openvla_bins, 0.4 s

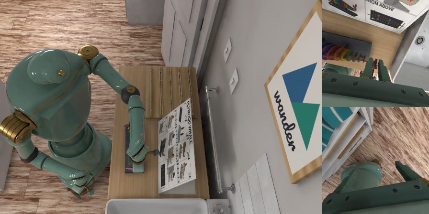R -433 470 1559, -5 53 84, -52 71 -48, 110. L -107 292 1295, -5 54 84, 6 84 -53, 16. Base. Camera 2200, 5 -53 -85

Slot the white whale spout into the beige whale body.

128 128 128 128 128 128 255 130 107 114 128 132 134 60 128 128 128
